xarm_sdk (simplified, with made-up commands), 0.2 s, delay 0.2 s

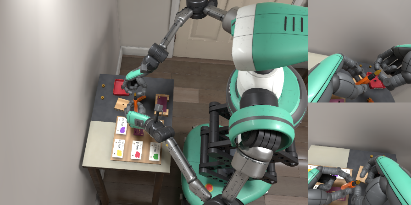R 499 -28 848, -13 47 -87, 95 -20 -25, 11, tips 18 29 107, 17 65 107, 7 44 74, -10 41 66, -21 39 59. L 497 0 821, 15 -87 -46, -98 -17 0, 10, tips 15 -31 126, 24 -57 126, 5 -56 126, -10 -43 57, -21 -39 54. Base. Camera 381 687 1988, 3 -52 -85, -99 -11 4
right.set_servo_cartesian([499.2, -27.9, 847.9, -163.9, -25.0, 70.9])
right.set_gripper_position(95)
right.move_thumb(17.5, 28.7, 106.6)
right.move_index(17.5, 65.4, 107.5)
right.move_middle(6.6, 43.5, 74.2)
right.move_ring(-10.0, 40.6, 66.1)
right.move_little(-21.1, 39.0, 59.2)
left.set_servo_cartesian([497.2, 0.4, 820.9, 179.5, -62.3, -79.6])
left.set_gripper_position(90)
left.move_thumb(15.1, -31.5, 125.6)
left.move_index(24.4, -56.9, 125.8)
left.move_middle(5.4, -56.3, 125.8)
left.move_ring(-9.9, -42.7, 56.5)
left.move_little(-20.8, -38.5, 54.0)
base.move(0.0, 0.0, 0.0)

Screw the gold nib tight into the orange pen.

right.set_servo_cartesian([501.6, -27.9, 848.5, -187.7, -28.5, 120.5])
right.move_thumb(17.5, 28.3, 106.5)
right.move_index(17.2, 65.3, 107.3)
right.move_middle(6.6, 43.7, 73.7)
right.move_ring(-10.0, 40.6, 66.2)
right.move_little(-21.1, 39.1, 58.6)
left.set_servo_cartesian([497.4, 0.5, 820.9, 179.5, -62.3, -79.5])
left.set_gripper_position(0)
left.move_thumb(17.1, -55.7, 117.4)
left.move_index(21.3, -46.7, 122.0)
left.move_middle(5.0, -44.3, 119.0)
left.move_ring(-10.1, -42.1, 56.5)
left.move_little(-20.5, -39.2, 54.1)
base.move(0.0, -0.1, 0.0)
